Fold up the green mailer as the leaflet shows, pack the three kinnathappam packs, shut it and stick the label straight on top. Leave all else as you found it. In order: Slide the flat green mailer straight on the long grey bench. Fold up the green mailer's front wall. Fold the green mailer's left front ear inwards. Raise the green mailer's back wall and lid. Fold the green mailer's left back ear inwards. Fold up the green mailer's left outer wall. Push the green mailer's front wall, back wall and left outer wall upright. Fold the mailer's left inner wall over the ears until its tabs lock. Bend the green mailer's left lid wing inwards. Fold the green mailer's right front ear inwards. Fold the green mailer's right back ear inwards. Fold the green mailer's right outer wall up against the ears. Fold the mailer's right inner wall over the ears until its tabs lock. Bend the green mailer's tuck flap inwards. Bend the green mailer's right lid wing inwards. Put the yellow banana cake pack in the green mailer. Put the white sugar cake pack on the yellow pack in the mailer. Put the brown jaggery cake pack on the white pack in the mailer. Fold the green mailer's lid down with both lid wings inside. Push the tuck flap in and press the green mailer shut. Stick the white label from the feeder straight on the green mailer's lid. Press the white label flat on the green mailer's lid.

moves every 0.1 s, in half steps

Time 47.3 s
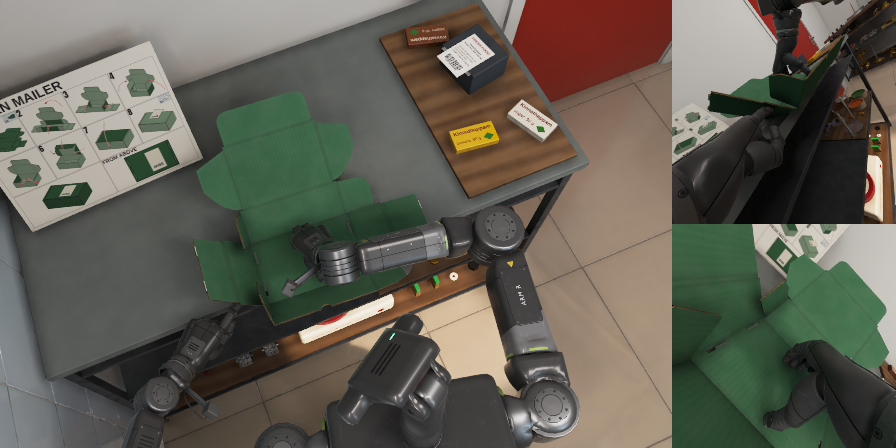C565 R474829380499600501445499584080t515499624i521594625m504595625r488595622l473595607e566788375 L429837343521590538456544421000t528417587i526358598m505460564r490462559l479462555e401786231

Rt500501501 L500454537479530514500i502490487e461478570
L497460544483532513500i502493490
Rm500499502 L498466546485534512500i502498497
L502470547485534512500i502503505
L507474550484534517500i501504507
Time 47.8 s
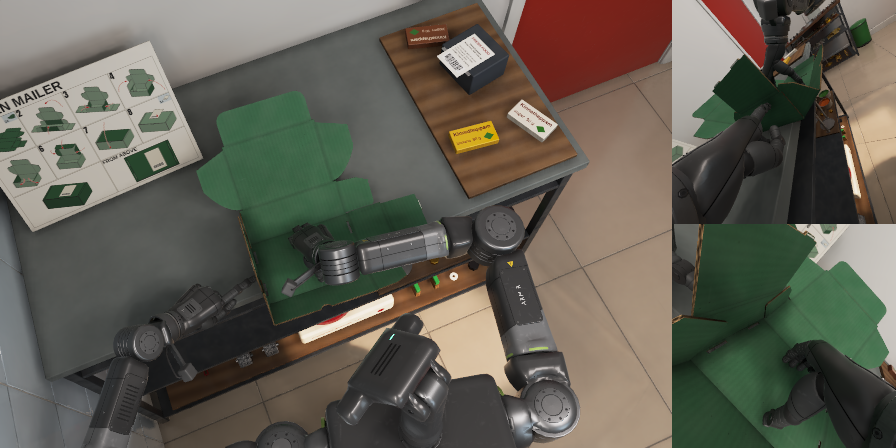C565 R474829380499600501445499584080t515499625i521594625m504594625r488595622l473595607e566788375 L429829351519596521434528431000t528417587i528352591m505460564r490462559l479462555e391785251

Rt500500499 L521480555481530522500i500505507
L531486556481524524500i497510511
L527492538486514516500i496507508
Rt500501500m500499501 Li495504504
Li496499497
